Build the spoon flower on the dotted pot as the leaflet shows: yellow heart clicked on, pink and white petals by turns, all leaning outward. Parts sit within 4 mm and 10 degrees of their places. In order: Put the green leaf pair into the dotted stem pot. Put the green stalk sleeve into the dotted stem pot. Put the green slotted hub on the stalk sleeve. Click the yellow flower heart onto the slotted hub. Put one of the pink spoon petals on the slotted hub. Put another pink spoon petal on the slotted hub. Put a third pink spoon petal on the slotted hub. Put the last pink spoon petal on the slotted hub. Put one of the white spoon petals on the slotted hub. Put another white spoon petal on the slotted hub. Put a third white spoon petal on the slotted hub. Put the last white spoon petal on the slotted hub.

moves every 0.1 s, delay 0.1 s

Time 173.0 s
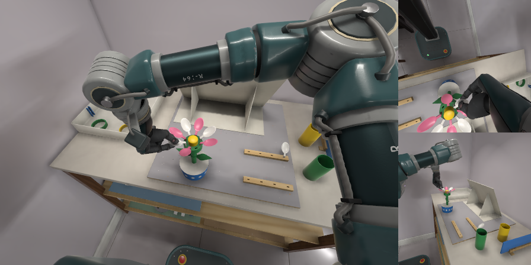C550 R481587311564568536436573476000t515538624i516553625m506545563r490543556l478542551e544522300

R499503498501500499500
hold
hold
R499500499
hold
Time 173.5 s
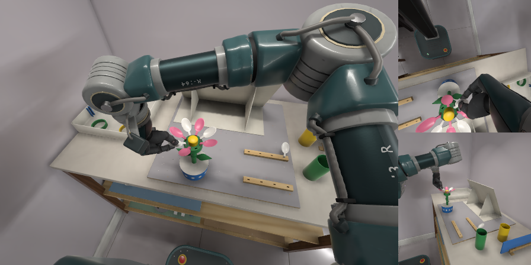C550 R481587311565567536436574477000t515538624i516553625m506545563r490543556l478542551e543524301

Rt501506498i501496498
Rt500501500i500499500
Rt500499500i500501500
Rt500498500i500501500
Rt500498500i500502500
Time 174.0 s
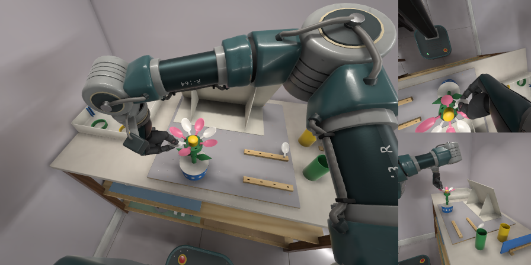C550 R481587311565567536436574477000t515536624i516554626m507545563r490543556l478542551e543524301

Rt500498500i499503500
Rt500493500i499509500m500498503r500498503l501498502
Rt500495500m500499504r501497504l501497503
Rm500499507r500498507l501498505
Rm500500505
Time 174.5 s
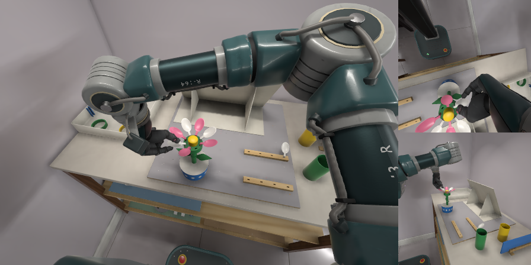C550 R481587311565567536436574477009t515530624i516563625m507544566r490540559l479539554e543524301

Rm500500502r500500504l500500503
Rm500500502
R496495497r500500502l500500502
R491489494m500500502
R488479491500498500500m500500502l501500502
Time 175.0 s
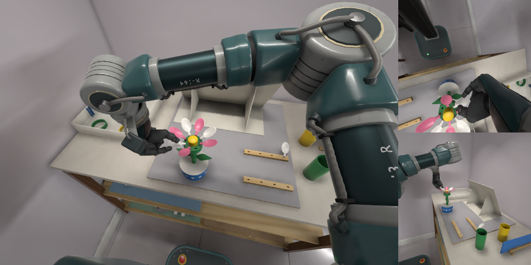C550 R480586311565567536436574477010t515529624i515564626m507544571r490540565l478539558e543523301

R489470490500495499500m500500502
R499469492499488500500m499500502
R514478497499480500500
R527488501499474501500m500500501e535489493
R531492503499471500500e540491492
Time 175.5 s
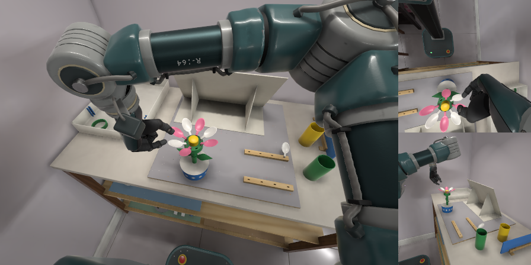C550 R482574309553568550444573460009t515529624i516564626m506543574r490540566l479539560e547517298

R531491503498471500500e542497492
R530492502498471500500
R530492503498472500500
R530492503498472499500
R530492504498472499500
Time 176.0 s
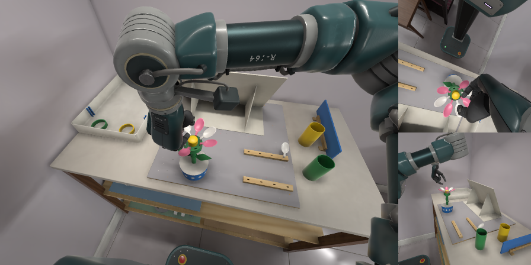C550 R496570311523570568471571437009t515529624i515564626m506543574r490540566l479539560e568519294

R529492504499471499500
R530493505499471499500
R532494505498471499500
R534497506498471499500
R535499506498471499500
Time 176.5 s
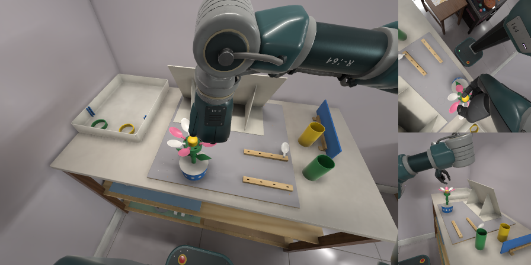C550 R511567314488572569506570428009t515529624i515564626m506543574r490540566l479539560e589527285

R537501506498471499500
R539503507497471499500
R540505507497471499500
R541506508497471498500
R541507508497470498500
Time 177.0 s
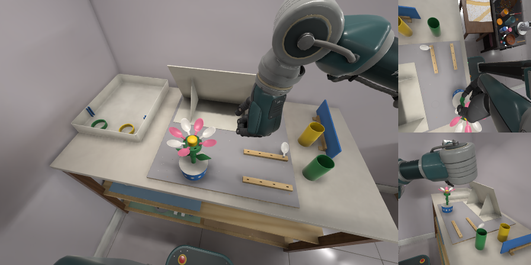C550 R530569316457575551541566437009t515529624i515564626m506543574r490540566l479539560e605538272

R541507508497470498500e519513476
R541507508497470497500e516505477
R540507508497471497500e513497478
R538508508497471497500e510494481
R535509509498470497500e507495486
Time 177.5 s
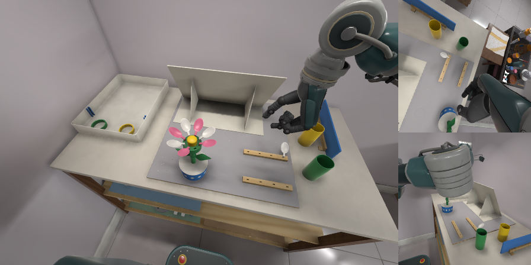C550 R551573319441579520570561463009t515529624i515564626m506543574r490540566l479539560e612539261

R530510511499470496500e504499493
R525513512500471496500
R520516513501471496500
R515518514501471497500
R510519514502471497500
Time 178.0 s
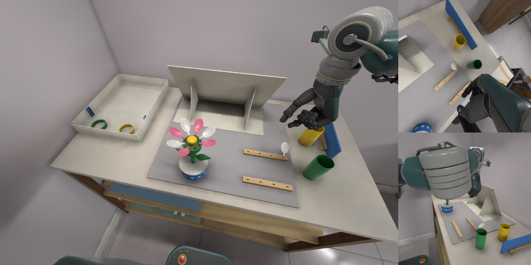C550 R564581324444582489582557502009t515529624i515564626m506543574r490540566l479539560e613541260

R507520515502471497500
R506521515503471498500
R506523515503471499500
R508525515502472500500
R510528515501472501500
